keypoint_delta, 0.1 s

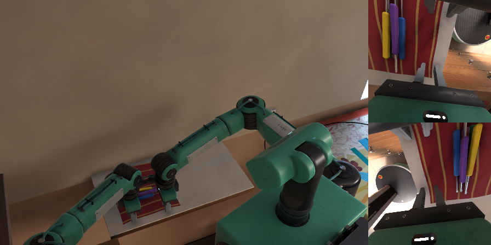R -60 1164 888, 0 100 1, -35 -1 94, 24. L -177 1165 843, 1 100 1, 35 0 -94, 23. Camera 1184, 0 65 76, 100 -1 0

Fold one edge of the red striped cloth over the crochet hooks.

R499509504 L500509500500500501500500501
